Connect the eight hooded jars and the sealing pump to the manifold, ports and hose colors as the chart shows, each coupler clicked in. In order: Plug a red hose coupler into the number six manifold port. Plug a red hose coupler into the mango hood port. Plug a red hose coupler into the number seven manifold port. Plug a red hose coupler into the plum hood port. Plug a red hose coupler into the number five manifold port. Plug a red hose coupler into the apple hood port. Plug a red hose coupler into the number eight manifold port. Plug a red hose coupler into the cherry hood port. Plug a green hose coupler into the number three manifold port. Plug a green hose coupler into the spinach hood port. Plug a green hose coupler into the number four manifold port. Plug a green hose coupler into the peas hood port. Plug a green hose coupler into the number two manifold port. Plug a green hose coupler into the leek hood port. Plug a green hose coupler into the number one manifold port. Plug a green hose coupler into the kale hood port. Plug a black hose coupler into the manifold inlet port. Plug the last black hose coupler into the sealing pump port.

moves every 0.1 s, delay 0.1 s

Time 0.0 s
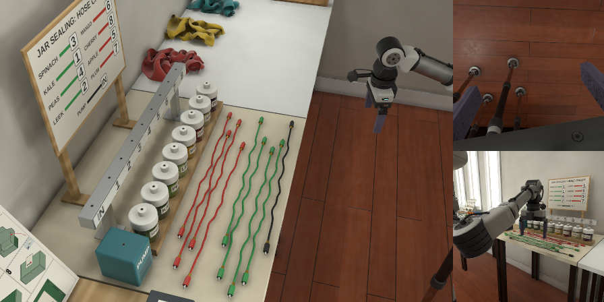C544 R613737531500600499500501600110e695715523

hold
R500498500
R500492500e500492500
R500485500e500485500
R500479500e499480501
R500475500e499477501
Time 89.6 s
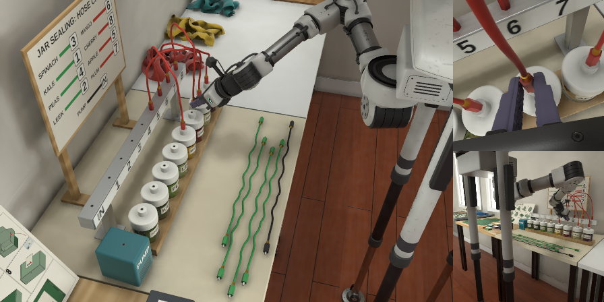C544 R476736550432566533544500590013e590664570

hold
hold
hold
R501503500
R501506500501501500500
R501509500
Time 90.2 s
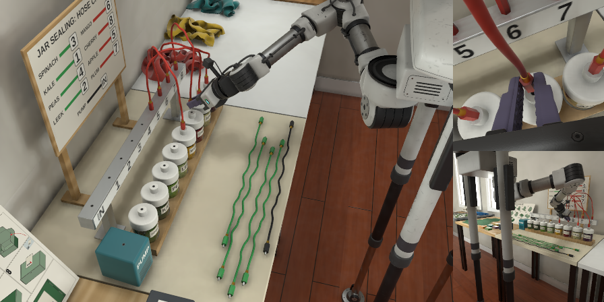C544 R475738551432565533544500590013e589665570

R500511499e497504501
R500512500e497507501
R500513500e496510501
R500514500
R500514500
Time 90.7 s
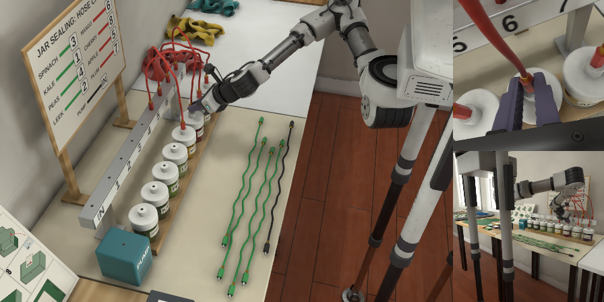C544 R475741551431564535544499590013e588669571

hold
hold
R500505500
R500501500
R500500500
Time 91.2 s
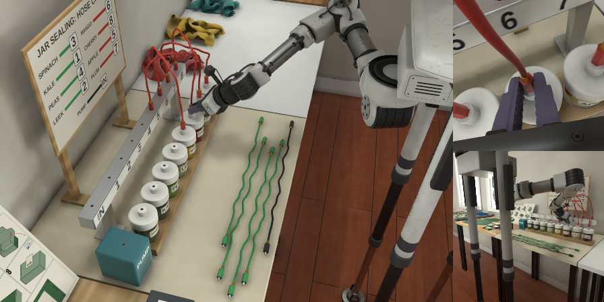C544 R475742551432564535544499590013e588669571

hold
hold
R500500500500500499513
hold
R500500500500500500500
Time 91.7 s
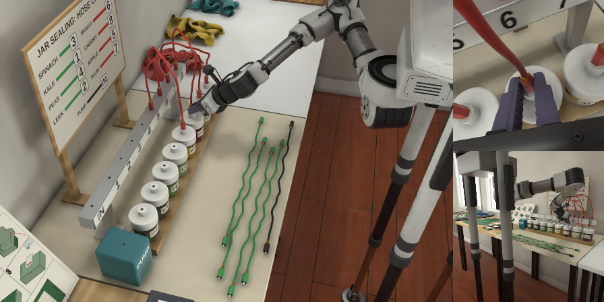C544 R475742551433566534544499590013e588668571

hold
hold
hold
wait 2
R506498497
R513497494
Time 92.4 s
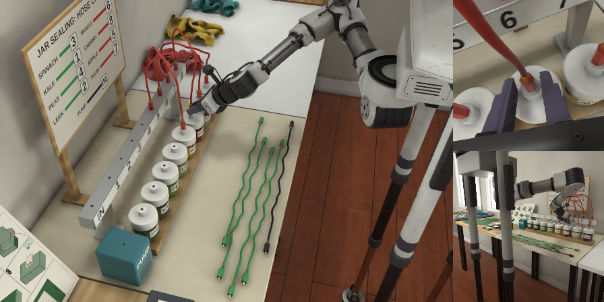C544 R475742551433565534544499590026e588668571

R522496491501501498500e510488499
R529497490503501494500e507480496
R529500493506502488500e498479494
R527504497508504482500e489490496
R524508499509504477500e481502498
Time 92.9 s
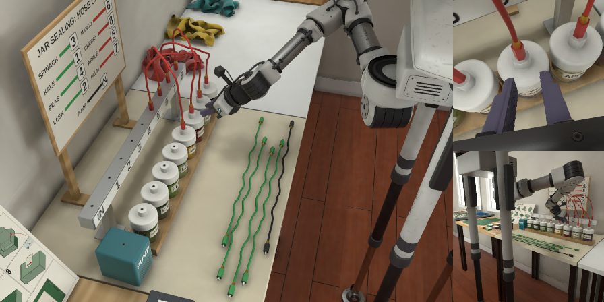C544 R489741547442571540546487588026e590661569

R522510501509504474500e473498495
R522511503508503472500e471499494
R523510502506501471500e474504495
R523510501504500471500
R523510501503499471500
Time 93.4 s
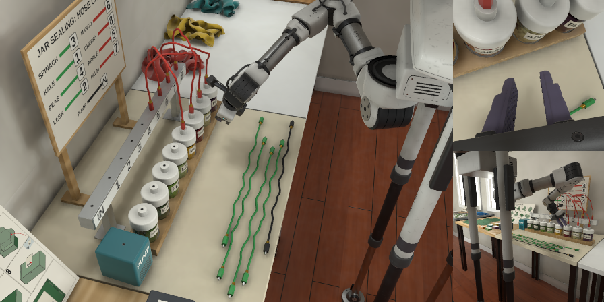C544 R502746547483583553534455583026e576662567

R524510501502496472500
R524510501500494472500
R524510502499493472500
R524510501498491473500e484502494
R523509501497488475500e488501495
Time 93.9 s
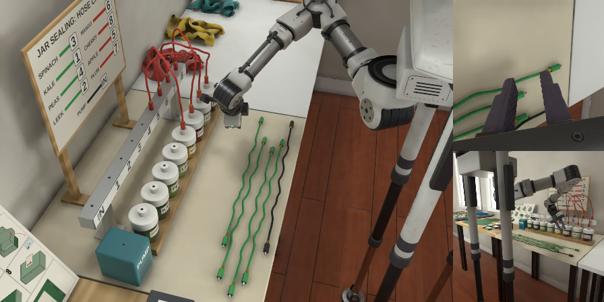C544 R515751548521581554498445583026e567662563

R522508501496485477500e491502496
R521509501496483478500
R520509502496482479500
R518508502496480481500
R517508502497478483500
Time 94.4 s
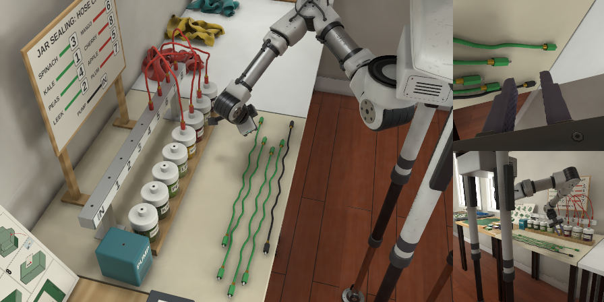C544 R526756549537573558451462579026e564663562

R516508503498477484500
R514507503498476486500e498494497
R512509502499476487500e495494496
R511511502500477487500
R508517502502480487500
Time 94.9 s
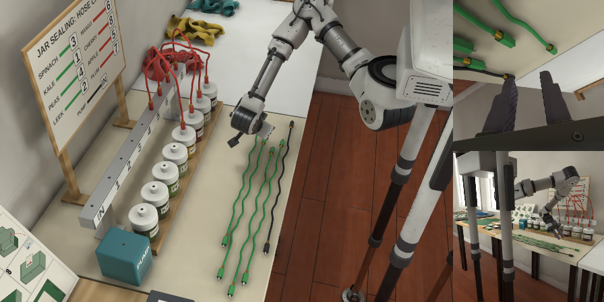C544 R534761550527566570414484549026e561662561

R505521502503484487500
R503520501503489489500
R501515501503494493500
R500508500502498497500
R500502500500499499500
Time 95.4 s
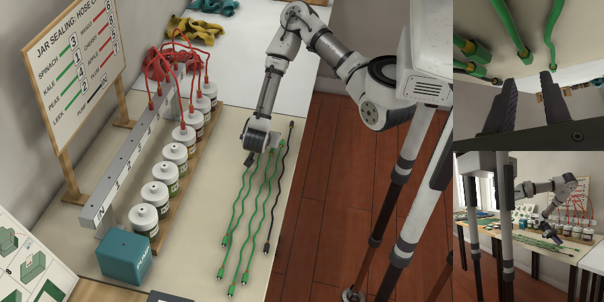C544 R537770551522558578404499528026e554669559

hold
R500500500500500500500
hold
R500506500
R500511500
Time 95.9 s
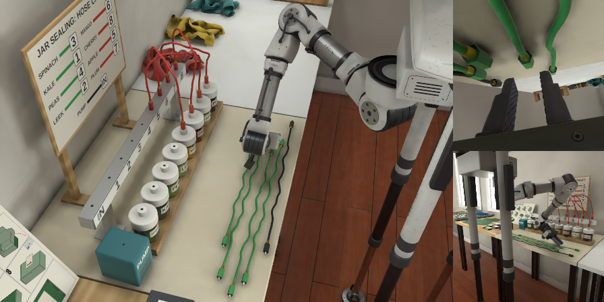C544 R536770551522557579404500527026e553671559

R500512500
R499510500
R500507500
hold
R500500500
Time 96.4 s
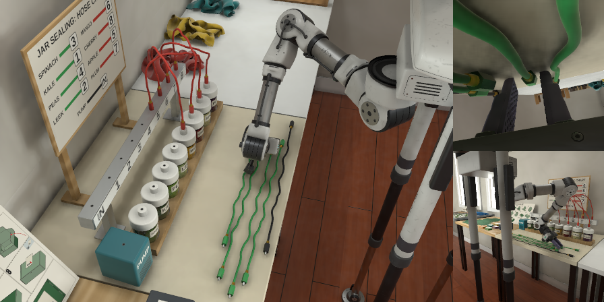C544 R537776551522557579404500527026e552675558

R500499500500500500474
hold
R500500500
hold
hold
hold
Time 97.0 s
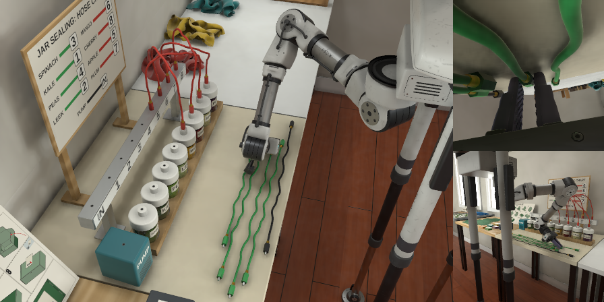C544 R537775551522557579404500527013e552674558

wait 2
R500493500499501501500
R499485499498502503500
R496476496496504506500e513476503
R491470492494507508500e517471503
R481470484490510513500e520474504
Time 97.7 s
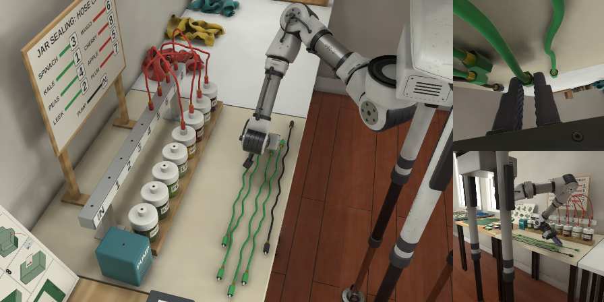C544 R535768550522562575405495532013e557665560

R472473478487513517500e520480505
R467475474485515519500e518487505
R464476472485515520500e516493505
R462477471485515520500e513497505
R462476471484515521500e512500505
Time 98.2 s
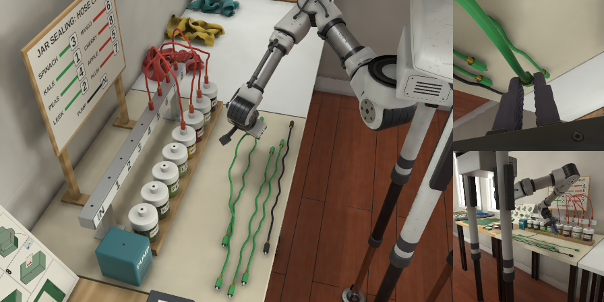C544 R518753537514584552422477558013e566659562

R461476470484515521500e509504505
R461476471484516521500e507504504
R461475471484516521500
R460474471484515521500
R460474471484515521500
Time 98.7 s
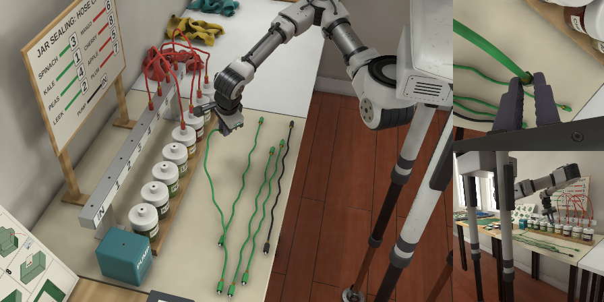C544 R497739521489596524454473585013e569661564

R460474472484515521500e498510502
R458474474485515520500e493510500
R456476476485514520500e490512499
R450482482487513518500e483514496
R444489489489511515500e477516493
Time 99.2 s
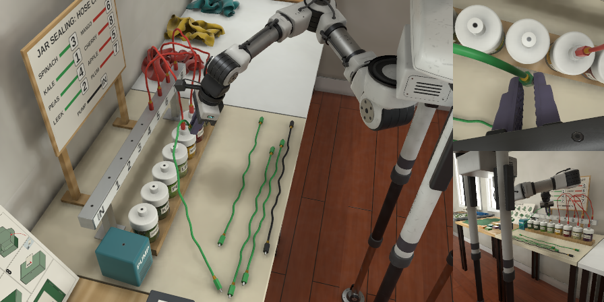C544 R473726507457590505488489599013e564667564

R440496495491508512500e472517489
R441501499494505509500e470515486
R448504500497503505500
R456506500499502503500
R468506501
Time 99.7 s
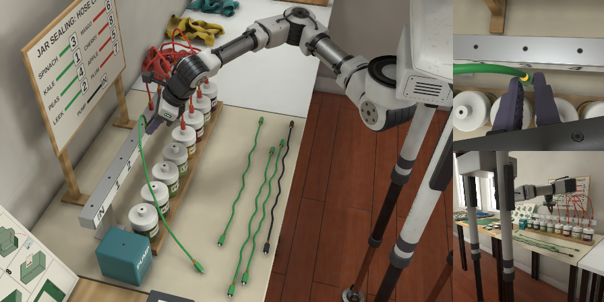C544 R443725505444583500501500600013e549675556

R480505501
R490503500
hold
hold
hold
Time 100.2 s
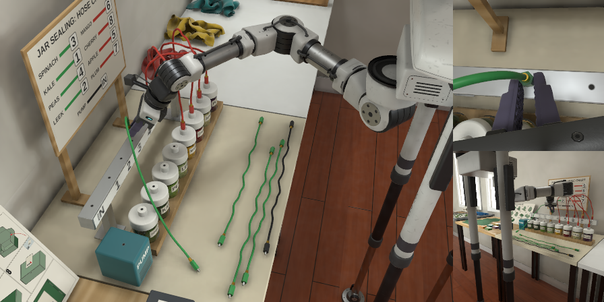C544 R435726505443582501501500600013e545677554

hold
hold
hold
hold
hold
hold
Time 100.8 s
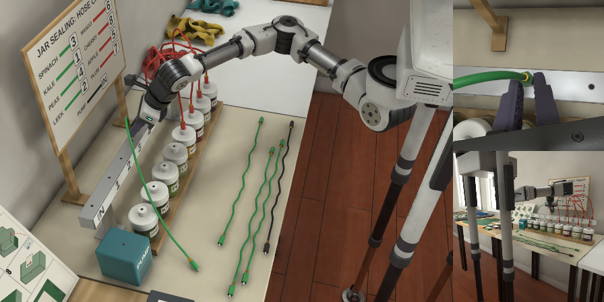C544 R436726505443582501501499600013e545677554

hold
hold
hold
hold
hold
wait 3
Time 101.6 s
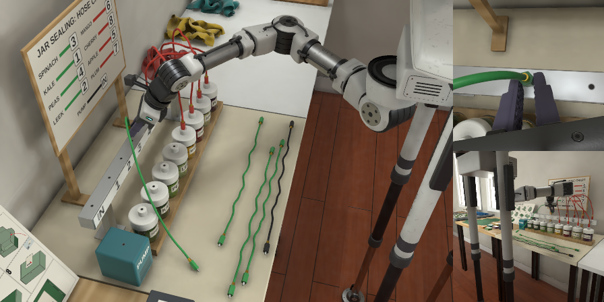C544 R436726505443582501501499600013e545677554

R500503500
R501506500499499500500
R501509500e502503502
R501511501e501502501
R500512500
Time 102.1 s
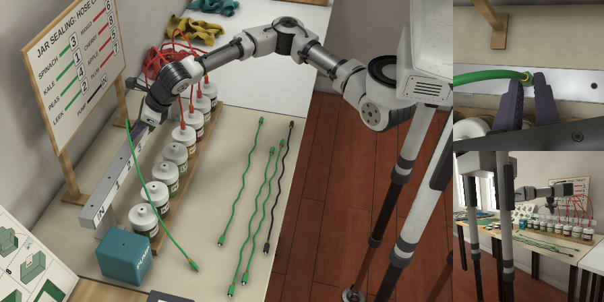C544 R436730505443582500500500600013e545678554

R500513500
R500513500
R500514500
hold
hold
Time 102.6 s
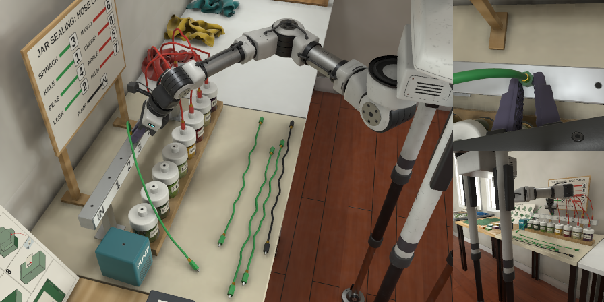C544 R436732505441581500500500600013e545680555

R500503500
R500498500
R501497500
hold
hold
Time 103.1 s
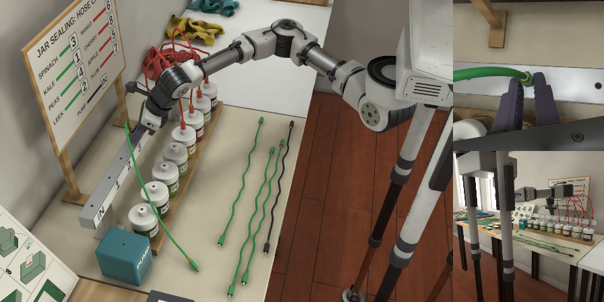C544 R436732505443582500500500600013e545680554

R501497500500500501513
hold
hold
hold
hold
hold
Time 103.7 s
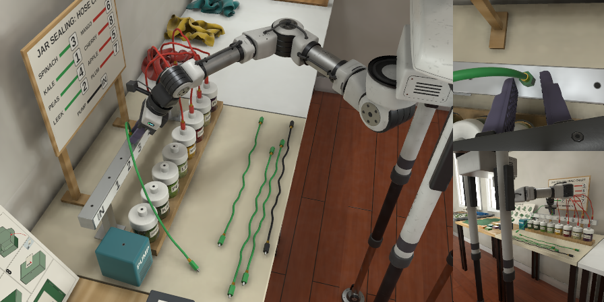C544 R436731505442582500500500600026e546679554

hold
hold
R506499500
R514498500
R527497500e518491512
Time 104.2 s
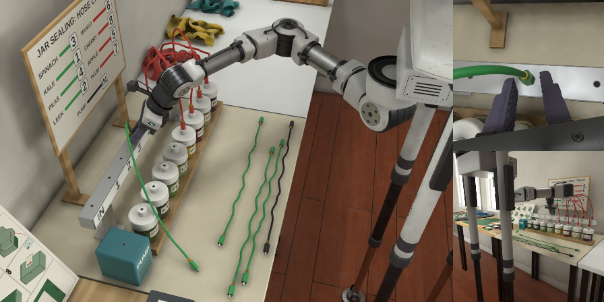C544 R438731505442582500500500600026e547679556

R539496500
R550496500
R556498500500500499500e539494521
R557499498e537493517
R553502493499501498500e531495513
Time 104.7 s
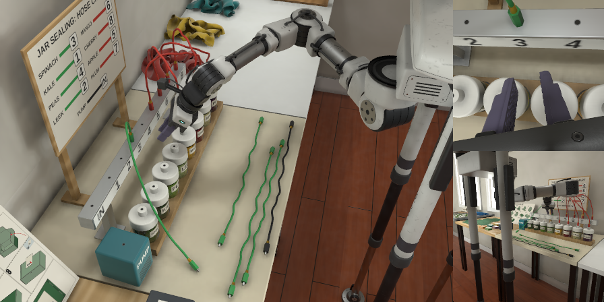C544 R462729505442582500501500600026e566675566

R542508481496503495500e512500505
R529514469494505492500e491503497
R516520456493506490500e469509488
R507523447491507488500e455512479
R503524443490508487500e451515474
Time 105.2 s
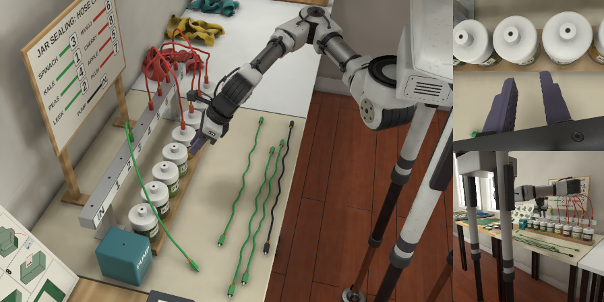C544 R479735489452588496509509599026e558678562

R503524443490509488500e453519470
R503524443490509488500e458520470
R503524443490508487500e462523468
R503523443490508488500e465524466
R503524444490508488500e469527464
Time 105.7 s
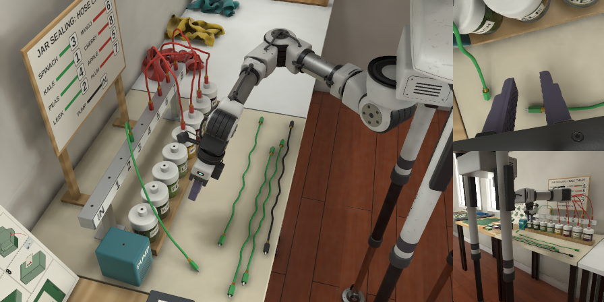C544 R481749458473595485529523593026e535689545

R502525447490508488500e475527467
R501526452491507490500e480527468
R501528462492506491500e487526475
R500528474494505493500
R499523485496504496500
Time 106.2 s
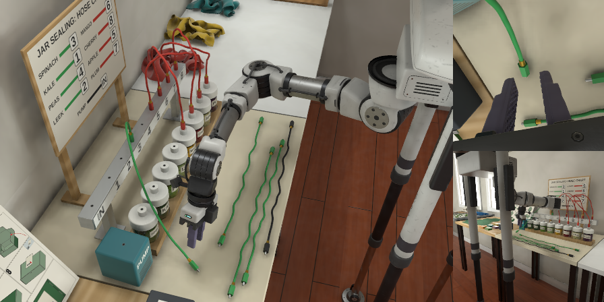C544 R482763432489596473547529584026e525703530

R499516493497502498500
R499508498498501499500
hold
R500500500
hold
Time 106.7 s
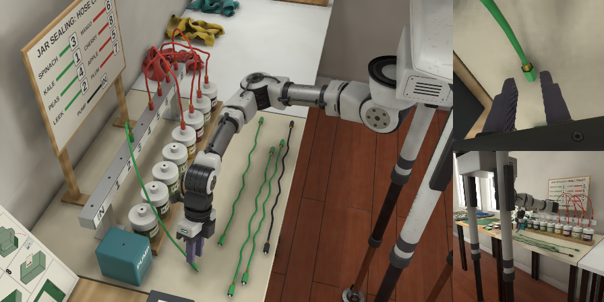C544 R481769429492595470550530581026e525707528

hold
R500503500500499500500
R500506499
R499510498501499500500
R498512497
R499510497
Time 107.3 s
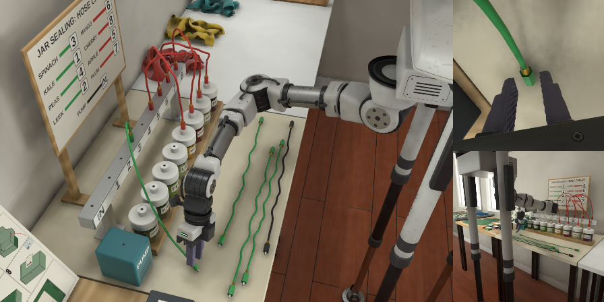C544 R481773428492595470549529582026e525709527

R499507498
R500504498
hold
R500500500
R500500500500500500474
hold
R500500500
hold
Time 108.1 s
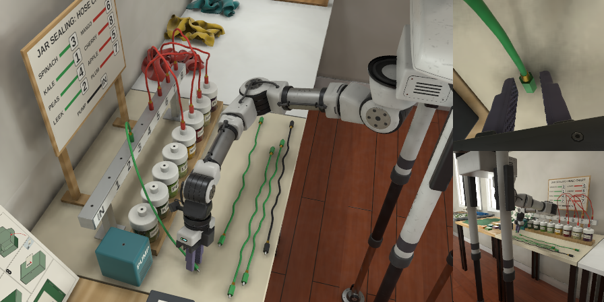C544 R481775428492595471549530582026e525710526

hold
hold
hold
hold
R499494501500500501500e499494501
R497487503501500502500e498488502
